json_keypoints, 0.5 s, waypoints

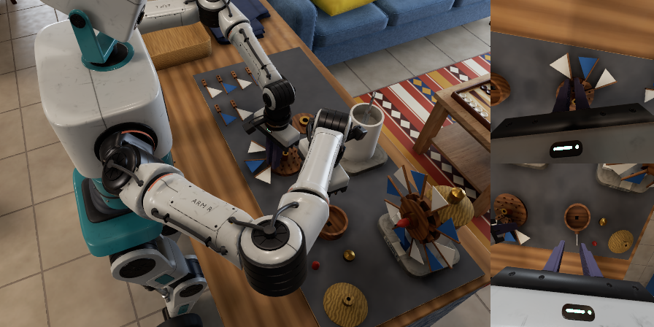R 410 -301 980, 0 0 -100, 0 -100 0, 38. L 412 -84 873, 0 0 -100, -30 95 0, 11. Base. Camera 78 -694 1770, 23 56 -79, 92 -38 -1
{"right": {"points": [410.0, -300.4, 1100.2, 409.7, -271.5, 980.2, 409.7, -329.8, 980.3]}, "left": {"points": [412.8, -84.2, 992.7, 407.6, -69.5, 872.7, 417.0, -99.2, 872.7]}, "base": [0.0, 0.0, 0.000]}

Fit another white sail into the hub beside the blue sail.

{"right": {"points": [410.2, -300.8, 1100.2, 409.9, -271.9, 980.1, 409.9, -330.2, 980.3]}, "left": {"points": [411.1, -82.6, 981.7, 409.0, -72.6, 861.7, 414.8, -91.9, 861.7]}}
